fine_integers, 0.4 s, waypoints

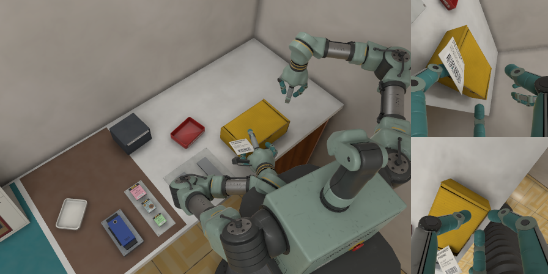R 496 -270 189, 0 0 -100, -97 -23 0, 31, tips 0 -23 146, 20 12 146, -21 12 146. L 386 -53 154, 86 -32 -40, 46 14 87, 87, tips 0 51 147, 46 -27 147, -43 -25 147. Base. Camera -135 411 1195, 50 -26 -83, -45 -89 0
49642,-27049,18938,24634,-19457,2,3094,0,-2326,14622,2015,1178,14650,-2056,1201,14639,38615,-5330,15367,14820,13931,5836,8686,0,5122,14710,4581,-2658,14679,-4330,-2520,14674,0,0,0

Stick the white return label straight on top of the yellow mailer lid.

56633,-22255,16676,24643,-19446,32,1993,0,-1700,14522,1316,773,14453,-1307,796,14442,39274,-6661,17282,14542,13476,5977,13474,0,7463,14676,6569,-3778,14576,-6395,-3676,14674,6,5,3
